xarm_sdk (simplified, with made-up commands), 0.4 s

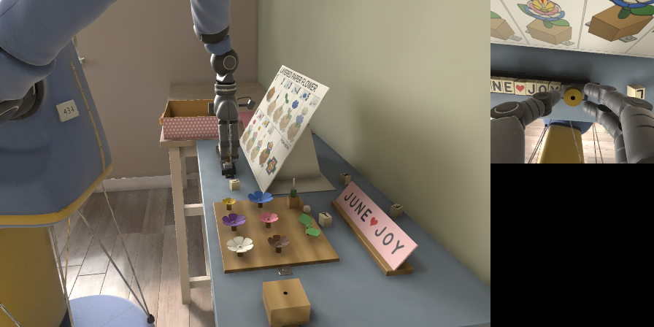R 530 99 859, 0 0 -100, 19 -98 0, 34, tips 0 -29 177, 15 27 178, -15 28 178. Camera 590 -907 1235, -1 93 -38, 100 1 0
arm.set_servo_cartesian([529.8, 98.9, 859.1, 180.0, -0.1, 11.0])
arm.set_gripper_position(191)
arm.move_thumb(0.0, -29.2, 176.6)
arm.move_index(15.2, 27.2, 177.9)
arm.move_middle(-15.2, 27.7, 177.7)

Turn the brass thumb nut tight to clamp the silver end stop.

arm.set_servo_cartesian([529.7, 99.0, 859.4, 180.0, -0.1, 55.6])
arm.set_gripper_position(192)
arm.move_thumb(0.0, -29.0, 176.5)
arm.move_index(15.2, 27.3, 177.9)
arm.move_middle(-15.2, 27.8, 177.6)
